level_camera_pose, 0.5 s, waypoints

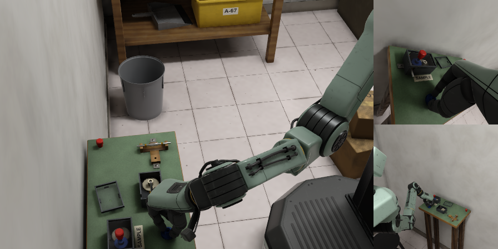R -42 908 601, 0 100 0, -80 0 60, 1, tips 19 43 149, 21 73 151, 8 53 90, -13 48 79. Base. Camera 932, 0 69 72, 100 0 0
R490727400500600500420500560001t500500500i500500500m500500500r500500500 B500500500

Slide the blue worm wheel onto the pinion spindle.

R488721404500600500420500560000t501504498i501493498m500500493r500500494
